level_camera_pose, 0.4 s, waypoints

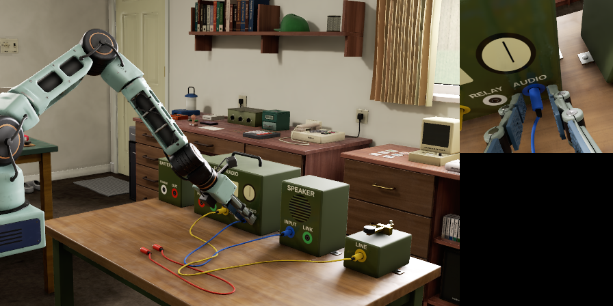R 51 481 1546, 55 67 49, 67 -1 -74, 32. Base. Camera 541, 0 19 98, 100 -2 0
R513620636555567549567499426032 B500500500

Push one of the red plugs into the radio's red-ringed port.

R502612627545568558579499439032
